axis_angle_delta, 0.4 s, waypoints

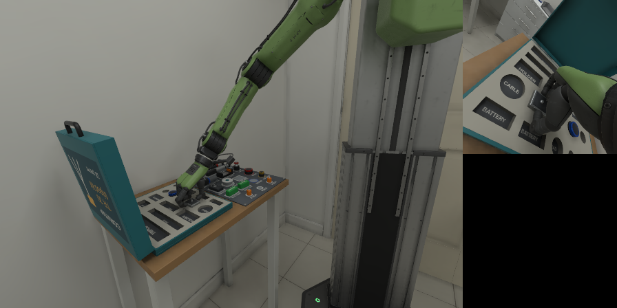R 194 -604 816, -3 -17 -98, 94 -35 4, 23, tips 16 19 106, 17 70 107, 7 43 74, -10 40 66. Base. Camera 719 -236 1159, -89 -36 -27, -36 93 -6

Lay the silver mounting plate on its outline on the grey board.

position: -0.1 0.0 -0.1; rotation: 0.53 0.85 -0.08 0.2; gripper: 0.6; thumb: 0.1 1.2 -0.2; index: 0.2 -1.0 -0.4; middle: 0.0 0.0 -0.5; ring: 0.0 0.0 -0.5
base: 0.0 0.0 0.0
